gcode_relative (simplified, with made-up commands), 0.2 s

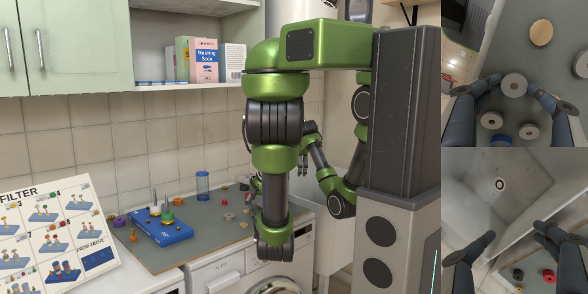R 535 -423 126, 18 -15 -97, -73 64 -24, 62, tips 0 -40 146, 12 39 147, -12 39 147. L 434 -73 30, 0 0 -100, 93 36 0, 39, tips 0 29 146, 12 -28 147, -12 -28 147. Base. Camera -416 737 546, 79 -58 -21, -60 -80 -3

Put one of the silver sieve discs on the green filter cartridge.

T1 G91 G1 X0.0 Y0.0 Z0.0 A0.0 B0.0 C0.0 S62.7
T2 G91 G1 X0.0 Y0.0 Z0.0 A0.0 B0.0 C0.0 S22.9
T2 M100 (thumb) 0.0 -2.5 -0.7
T2 M100 (index) 0.0 2.3 -0.8
T2 M100 (middle) 0.0 2.8 -0.8
